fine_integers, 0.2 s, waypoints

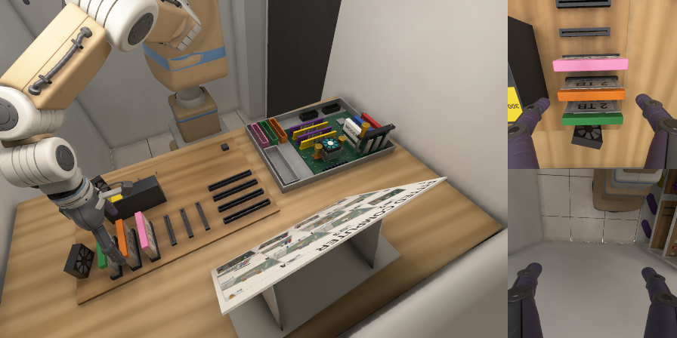R 404 -243 380, 0 0 -100, 0 100 0, 126, tips 0 -74 146, 0 74 147. L 329 618 109, 0 0 -100, -2 100 0, 113, tips 0 65 146, 0 -64 147. Base. Camera 147 974 602, -26 -59 -76, -90 44 -3
40445,-24297,37993,-5,-31395,9,12610,0,-7440,14612,0,7365,14673,32937,61848,10893,341,-31414,-30,11281,0,6525,14648,0,-6416,14679,0,0,0

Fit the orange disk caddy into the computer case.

40450,-24271,37999,-6,-31404,11,12610,0,-7440,14612,0,7365,14673,32812,61783,9699,203,-31470,75,11305,0,6518,14652,0,-6451,14670,-1,2,1
